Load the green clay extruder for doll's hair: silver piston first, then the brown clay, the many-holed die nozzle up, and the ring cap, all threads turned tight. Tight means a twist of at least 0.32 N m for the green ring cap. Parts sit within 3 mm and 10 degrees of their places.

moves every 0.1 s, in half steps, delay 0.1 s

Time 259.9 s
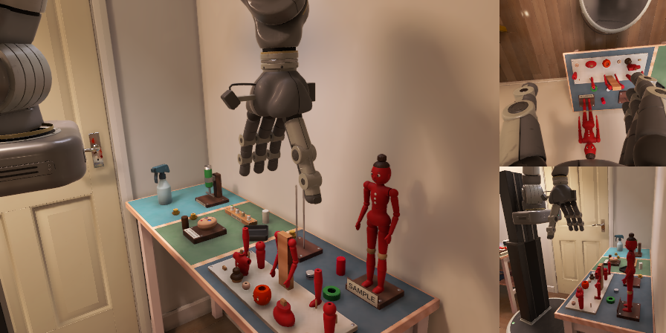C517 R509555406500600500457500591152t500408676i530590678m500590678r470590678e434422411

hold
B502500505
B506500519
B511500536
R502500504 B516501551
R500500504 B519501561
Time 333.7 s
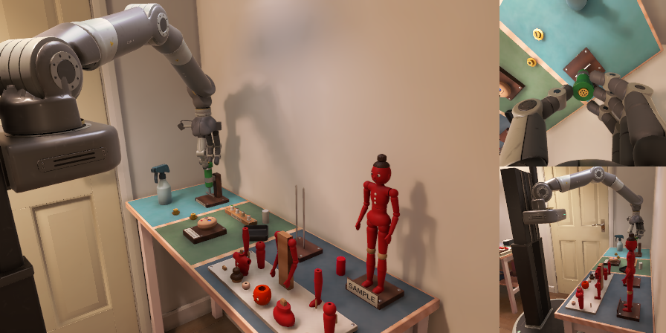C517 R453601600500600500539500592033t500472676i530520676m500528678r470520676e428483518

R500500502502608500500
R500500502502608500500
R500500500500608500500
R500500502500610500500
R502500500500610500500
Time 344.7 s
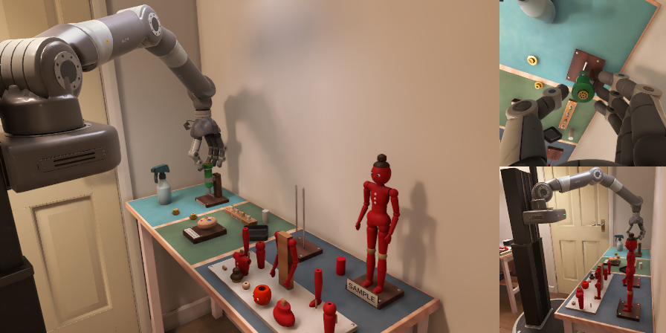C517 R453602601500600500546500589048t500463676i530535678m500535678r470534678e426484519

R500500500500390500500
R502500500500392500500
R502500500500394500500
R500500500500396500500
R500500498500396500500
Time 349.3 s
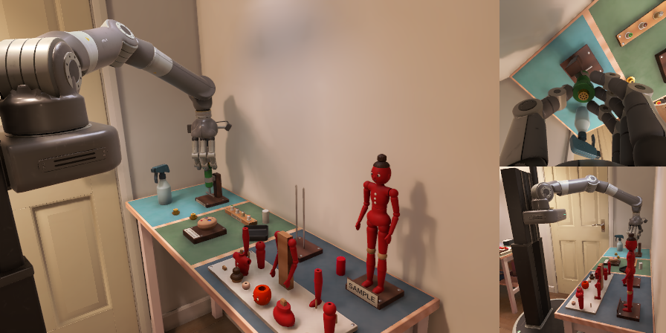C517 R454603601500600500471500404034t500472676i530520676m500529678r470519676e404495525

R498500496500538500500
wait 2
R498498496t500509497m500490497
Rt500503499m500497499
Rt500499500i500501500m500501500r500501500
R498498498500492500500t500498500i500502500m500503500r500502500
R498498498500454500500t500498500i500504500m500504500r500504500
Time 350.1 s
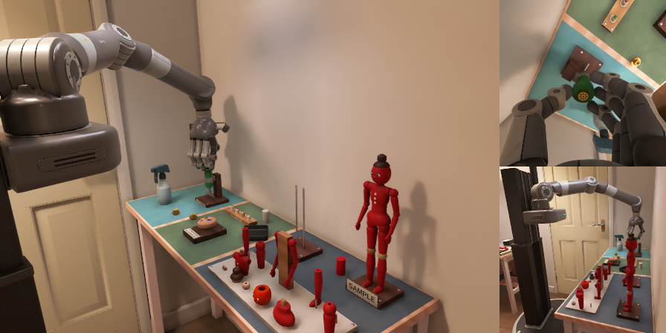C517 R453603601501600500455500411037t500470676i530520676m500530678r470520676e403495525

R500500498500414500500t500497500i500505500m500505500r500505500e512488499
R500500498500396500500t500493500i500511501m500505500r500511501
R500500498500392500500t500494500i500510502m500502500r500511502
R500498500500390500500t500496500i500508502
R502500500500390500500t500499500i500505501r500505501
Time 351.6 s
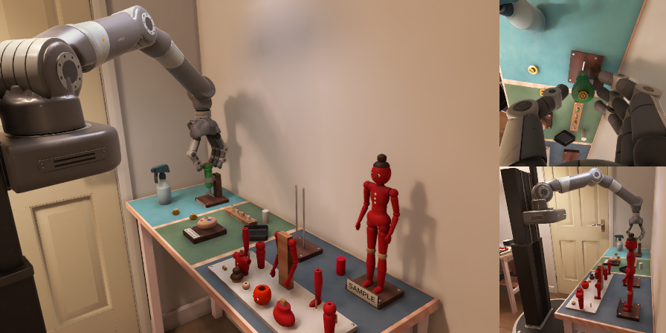C517 R453603601500600500561499579049t500463676i530535678m500535679r470534678e423485520

R500498498500392500500
R500500498498390500500e520500493
R500502500498392500500
R500502500500396500500
R500500500500398500500
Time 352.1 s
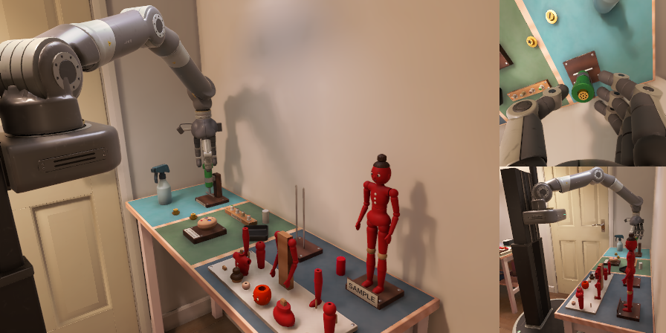C517 R453603601500600500463500593049t500463676i530535678m500535679r470534678e429485518

R500498500500396500500
R500500500500396500500
R500500500500396500500
R500500498500396500500
R500500498500396500500
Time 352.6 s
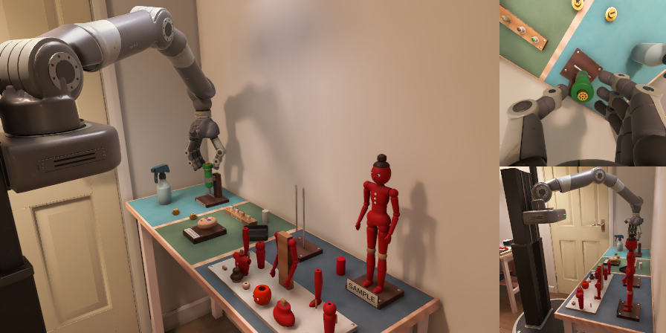C517 R453603601500600500402500520049t500463676i530535678m500535679r470534678e435485516

R500500500500420500500
R500500500500462500500
hold
hold
R500498500t500505500i500496500m500495500r500496500
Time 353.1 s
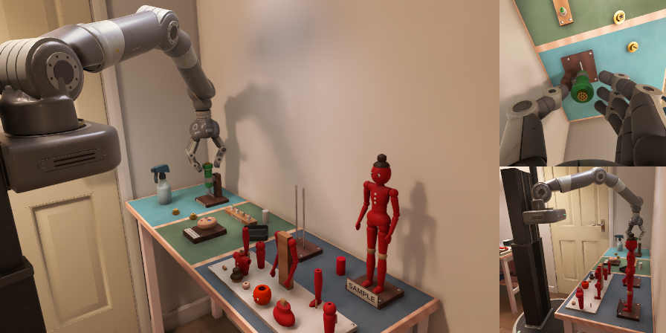C517 R453603601500600500404500473049t500463676i530535678m500535679r470534678e437486515

Rt500513500i500488500m500487500r500488500
Ri500488500m500487500
R500500500500506500500t500513500i500488500m500487500r500488500
R500502500500532500500t500503499i500501500m500498499r500501500
R498502500500562500500t500507497i500501499m500495497r500501499
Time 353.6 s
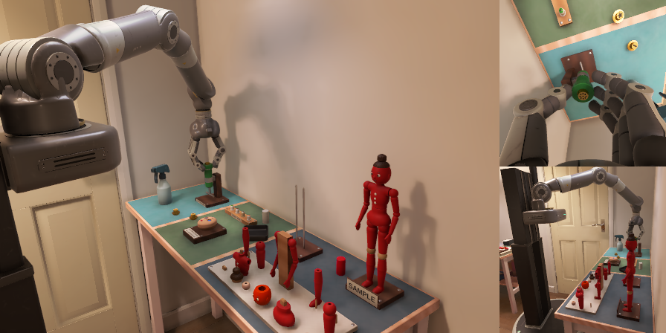C517 R454603601500600500401500484034t500471677i530522678m500528680r470522678e437486516

R498502500500576500500t500512494i500500498m500492496r500500498
R498502500500576500500t500513495m500491497
R498500500500576500500t500515495i500495499m500489497r500495499
R496500500500578500500t500513496m500488497
R496500500500578500500
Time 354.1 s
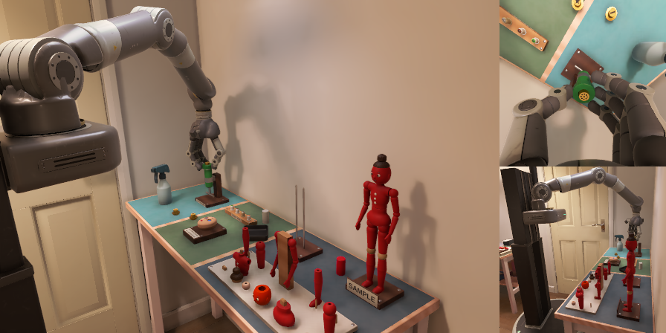C517 R454603600500600500416500554033t500473675i530520676m500529678r470520676e433485517

R498500500500576500500i500499500r500499500
R498500502500576500500
R498500502500576500500e476500507
R498500502502576500500
R498500502500576500500
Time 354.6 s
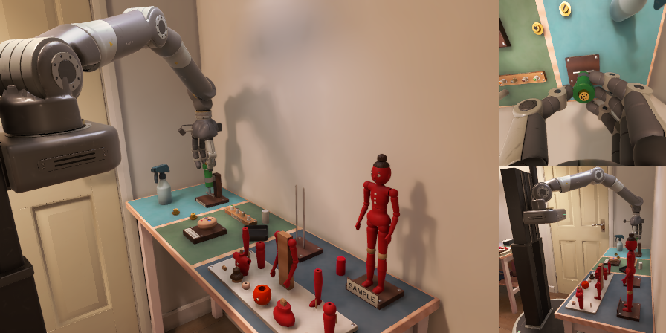C517 R454603600500600500473500596033t500473675i530519676m500529678r470519676e428484519

R498500502500576500500
R498500502500576500500
R500498502500576500500
R500500502500578500500
R500500502500578500500
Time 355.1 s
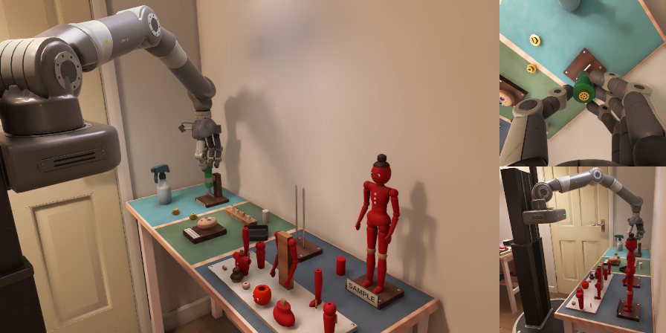C517 R453603600500600500544500590033t500473675i530519676m500529679r470519676e423485520

R500500502500578500500
R500500504500578500500
R496498508502578500500m500487496
R498500506502578500500
R502498502500578500500
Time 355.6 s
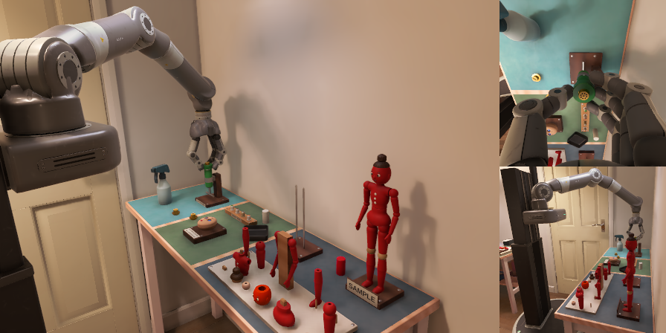C517 R453603600500600500593500537034t500473675i530519676m500530679r470519676e418486521

R502498502500578500500m500485496
R502500504500574498500
R504500500500556500500
R504500500500538500500
R504500500500528500500
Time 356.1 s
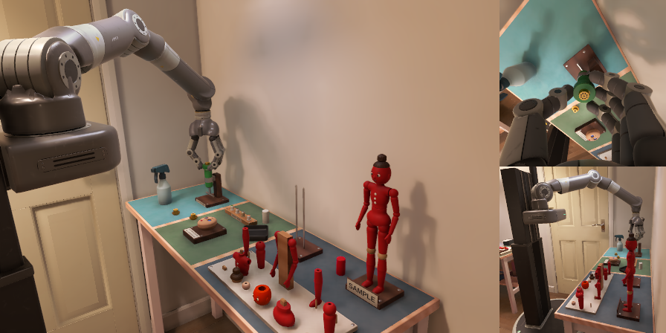C517 R453603600500600500598500481034t500473675i530519676m500530679r470519676e414488522

R504500502500526500500
R506500504500526498500
R506500502500526498500
R504500500500526500500
R504500500500526500500
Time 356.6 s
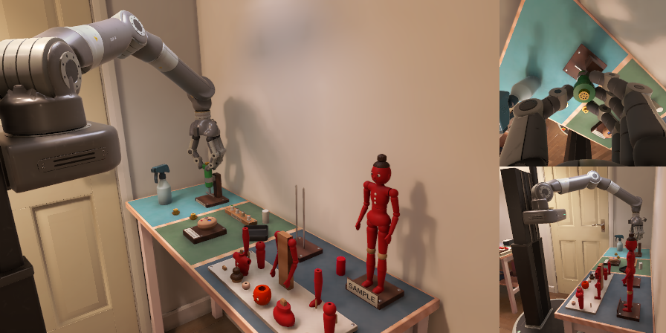C517 R453603601500600500591500458033t500473675i530519676m500530679r470519676e413488523

R504500500500526500500
R504500498500526500500
R504500498500528500500
R500500500500496500500
hold
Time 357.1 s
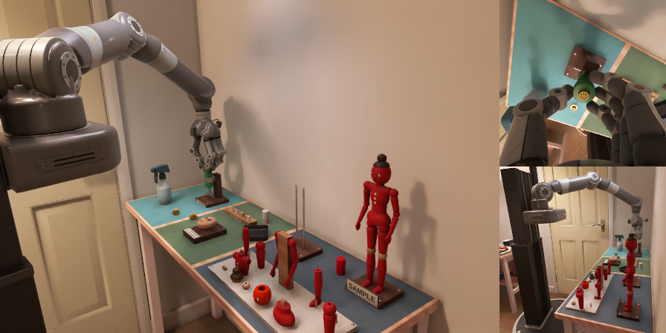C517 R453603601500600500583500445034t500473675i530519676m500530679r470519676e412489523

hold
hold
hold
R502500500500506500500t500514495i500498499m500482495r500498499
R502500500500512500500t500524491i500493498m500477493r500493498
R502500500500514500500t500527489i500491497m500475492r500491497
